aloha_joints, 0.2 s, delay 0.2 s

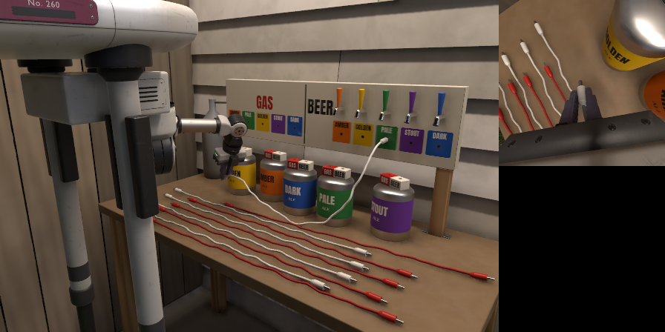R joints -71 91 94 98 113 91 -101, 748 286 115, 9 40 -91, 96 -28 -2, 14. Torso joints 644. Base. Camera -215 -724 539, 71 65 -27, 67 -74 -1
[-1.239, 1.582, 1.645, 1.708, 1.976, 1.597, -1.760, 0.13, 0.644, 0.000, 0.000, 0.000]

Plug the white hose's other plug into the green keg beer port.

[-1.232, 1.524, 1.379, 1.599, 1.404, 1.776, -1.688, 0.00, 0.644, 0.000, 0.000, 0.000]
